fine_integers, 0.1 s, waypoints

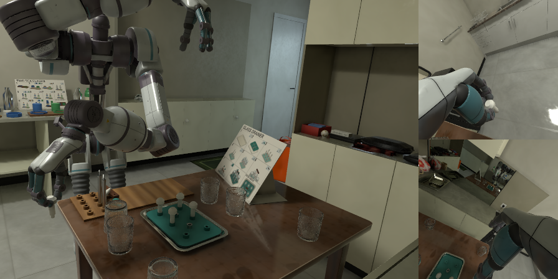R 683 122 622, 0 0 -100, 100 0 0, 119, tips 21 -14 152, 30 130 154, 6 130 155. L 617 -271 183, -2 1 -100, -62 79 2, 20, tips 21 -37 153, 34 -78 154, 9 -76 154. Base. Camera 1494 -330 572, -81 53 -24, 53 85 7
68280,12247,62153,22206,22205,31,11900,2130,-1358,15191,2994,12958,15361,575,13027,15451,61750,-27067,18321,10222,-29507,-293,1986,2131,-3674,15283,3369,-7841,15435,867,-7560,15415,0,0,0

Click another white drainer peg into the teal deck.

68288,12353,62128,22214,22221,-16,11900,2125,-1353,15192,2996,12954,15362,572,13023,15453,66882,-21933,20509,9671,-29657,-158,531,2359,-5730,14688,3235,-6802,15132,833,-6743,15096,28,50,5
